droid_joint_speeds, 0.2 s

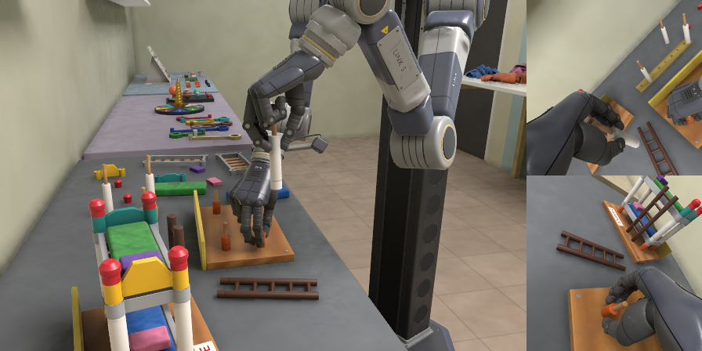R joints -25 22 -19 79 -3 -62 18, 473 103 37, 1 2 -100, 88 48 2, 19, tips 15 29 124, 24 62 125, 7 64 125, -11 43 56, -22 41 51. L joints 23 43 -13 97 36 -107 -26, 524 220 255, 0 1 -100, -81 58 0, 9, tips 15 -35 124, 24 -58 125, 6 -59 125, -10 -43 56, -22 -42 50. Torso joints 580. Base. Camera 929 761 426, -55 -78 -32, -82 58 -1

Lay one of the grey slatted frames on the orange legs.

[0.00, 0.00, 0.00, 0.00, 0.00, 0.00, 0.00, 0.77, 0.000, 0.003, -0.003, -0.001, 0.012, -0.003, 0.000, 0.010, 0.002, 0.001, -0.006, 0.012, -0.002, -0.005, 0.005, 0.00, 0.00, 0.00, 0.00, 0.00, 0.00, 0.00, 1.00, 0.000, 0.000, 0.000, 0.000, 0.000, 0.000, 0.000, 0.000, 0.000, 0.000, 0.000, 0.000, 0.000, 0.000, 0.000, 0.000, 0.000, 0.000, 0.00]
